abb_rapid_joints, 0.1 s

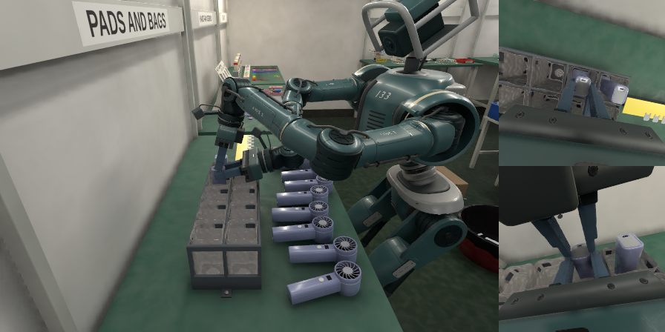R joints 94 -17 -112 71 24 -80 109, 586 160 958, 97 0 -25, 0 -100 0, 29. L joints 90 30 -74 81 76 -96 48, 584 160 987, 27 0 -96, 0 -100 0, 27. Torso joints 322. Base. Camera 483 903 1351, 2 -89 -45, -100 -1 -2
T_ROB_R: MoveAbsJ [94.4,-17.3,-112.3,70.8,24.5,-80.5,109.0], vmax, fine, tool0;
T_ROB_R: g_MoveTo 29.4;
T_ROB_L: MoveAbsJ [90.5,30.2,-74.1,80.7,75.6,-95.9,48.1], vmax, fine, tool0;
T_ROB_L: g_MoveTo 26.6;
Set_torso [322.4];
Set_base [0.0,0.0,0.0];

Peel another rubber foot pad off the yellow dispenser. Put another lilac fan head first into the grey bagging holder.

T_ROB_R: g_MoveTo 20.3;
T_ROB_L: MoveAbsJ [90.9,29.9,-73.9,80.2,75.7,-96.2,47.7], vmax, fine, tool0;
Set_base [0.1,0.0,0.0];
